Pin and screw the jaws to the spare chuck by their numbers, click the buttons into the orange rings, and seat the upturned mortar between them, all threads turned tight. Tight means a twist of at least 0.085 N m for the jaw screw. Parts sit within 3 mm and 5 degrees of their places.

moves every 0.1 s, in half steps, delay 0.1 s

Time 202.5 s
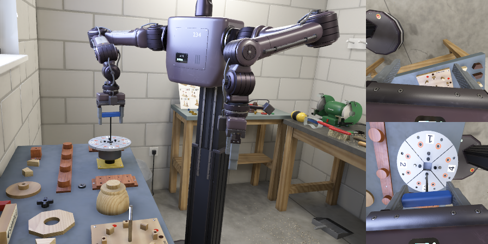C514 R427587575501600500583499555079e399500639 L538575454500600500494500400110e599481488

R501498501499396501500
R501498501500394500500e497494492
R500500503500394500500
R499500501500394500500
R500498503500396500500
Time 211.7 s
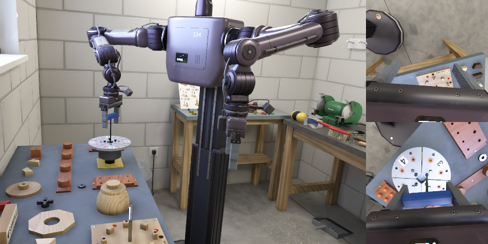C514 R427589575499600500467500406079e398499638 L538575454500600500494500400110e599481488

hold
R500500503500522500500
R500500503500550500500
R500500503500578500500
R500500503500598500500
R500500503500606500500e498496493
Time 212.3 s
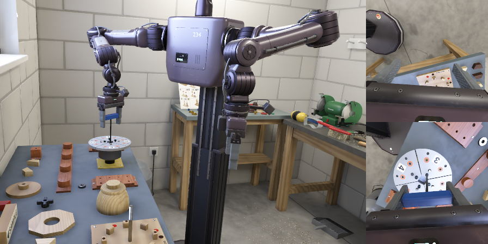C514 R427589575500600500436500423079e398499638 L538575454500600500494500400110e599481488

R500500503499608501500
R500500503500608500500
R500500503500610500500
R501500501500610500500
R501500501500610500500
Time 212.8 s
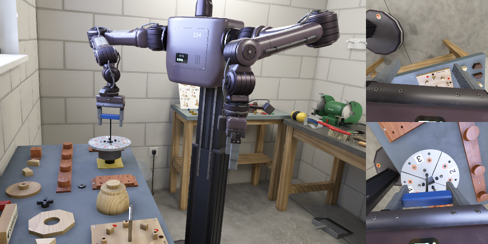C514 R427589575500600500401500515079e398499638 L538575454500600500494500400110e599482488

R501500501500608500500
R501500501500608500500e498498496
R501500501500610500500
R501500501500610500500
R501500501500608500500
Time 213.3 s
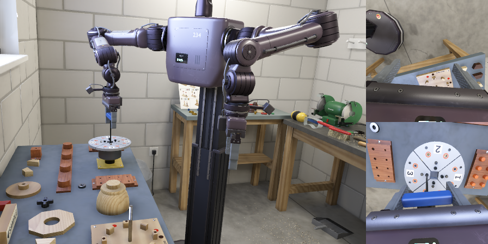C514 R427589575501600500463500593079e398500638 L538575454500600499494500400110e599482488

R501500501500608500500
R500500503500610500500
R500500503500610500500e499494499
R501500501500610500500
R501500501500608500500
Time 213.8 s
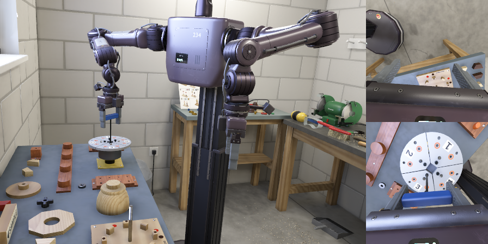C514 R427589575501600500562500579079e399500639 L537575454500600500494500400110e599482488

R501500501500608500500
R500500503500610500500
R500500503500610500500
R500500503500606500500
R500500503500586500500
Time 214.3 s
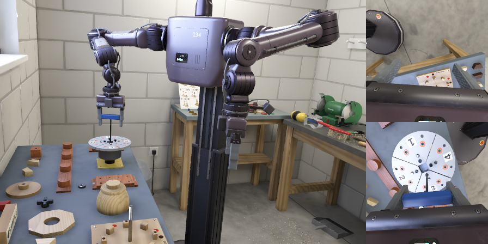C514 R427589575500600500597500477079e399502639 L538575454500600500494500400110e599481488

R500500503500562500500
R500500503500536500500
hold
hold
R501500501500488500500e497496495
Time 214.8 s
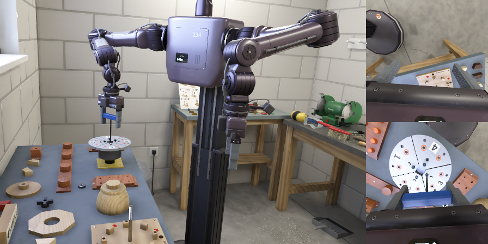C514 R427589575500600500582500443079e399502639 L538575454500600500494500400110e599481488

R500498503500476500500
R500490503500478500500
R500480503500482500500
R501480501499466501500
R503486503500442500500
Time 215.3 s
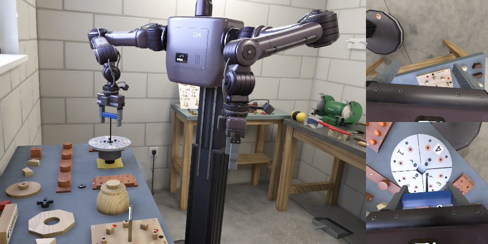C514 R427587575500600500590500457079e399501640 L537575454500600500494500400110e599481488

R503490505500418500500
R502490504500402500500
R503492505500396500500e499494499
R503494505500392500500e497490500
R502494507500392500500
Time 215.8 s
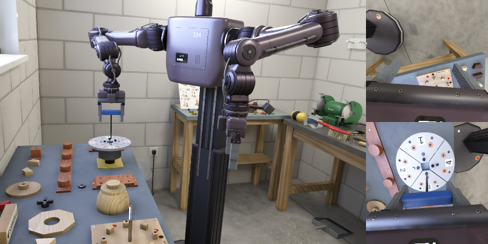C514 R428585575500600500590500543079e399499641 L537575454500600500494500400110e599482488

R503494508500394500500
R505496510500392500500
R505496510500392500500
R505498510500394500500
R505498510500392500500
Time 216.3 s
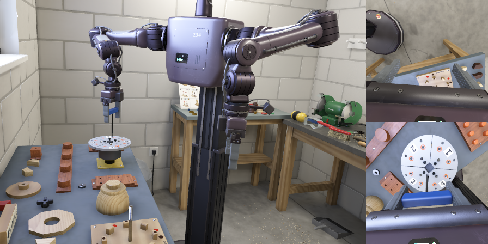C514 R429583577501600500520499598079e399499642 L538575454500600499494499400110e599482488

R506500511500392500500
R505500512499392499500e503494503
R505502512499394499500e502490507
R505502512499394501500
R505504510499392501500
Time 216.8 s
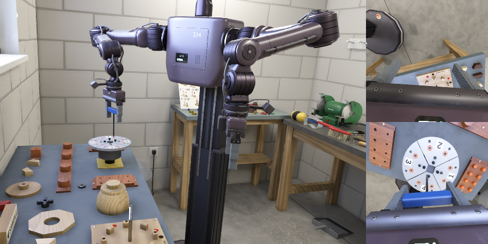C514 R430584580500600501420500560079e400498644 L537575454500600500494500400110e599481488

R505504507500392500500
R505504507500394500500
R503504508500394500500
R503504508500392500500
R503504505500392500500
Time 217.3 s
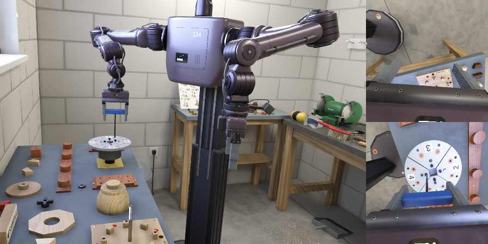C514 R431585581499600500407499463079e400499645 L537575454500600500494500400110e599481488

R502504504500396500500
R500504503500406500500
R500502503500430500500e497492497
R500502503500456500500
R501504501500478500500
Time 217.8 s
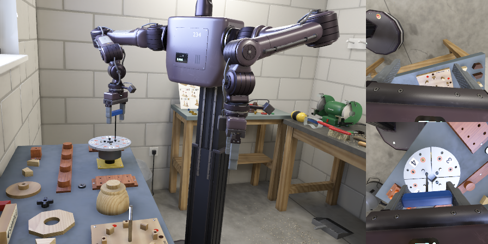C514 R431587582499600500461500408079e400498645 L537575454500600500494500400110e599481488

R502508504
R500508503
R501506501500500500500
hold
hold
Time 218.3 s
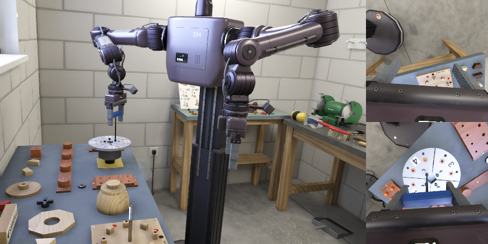C514 R431588582499600500470500405079e400499644 L538575454500600499494499400110e599481488

R500500503
hold
R500500503500504500500
R500500503500522500500
R500500503500546500500
R500500503500576500500
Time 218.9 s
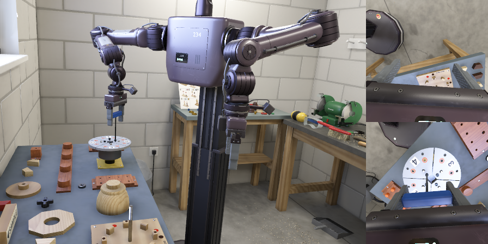C514 R431588582500600500463500407079e400499645 L538575454500600500494500400110e599481488

R500500503500598500500
R500500503500606500500
R500500503500606500500
R501500501500608500500
R501500501501608501500
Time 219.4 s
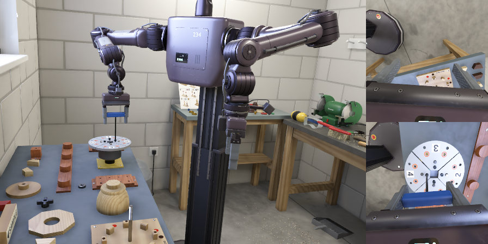C514 R431588582500600500402500479079e400500645 L538575454500600500494500400110e599481488

R501500501500608500500
R500500503500608500500e499496499
R500500503500608500500
R501500501500608500500
R503500503500608500500
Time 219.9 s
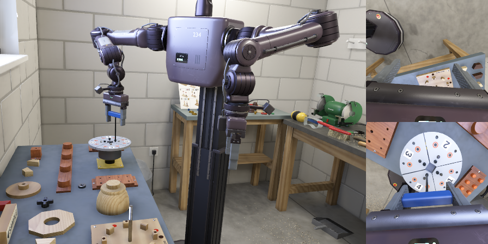C514 R431589582501600501432500573079e401500645 L538575454500600500494500400110e599481488

R501500501500608500500
R501500501500608500500
R501500501500608500500
R501500501500606500500e498498496
R501500501500608500500
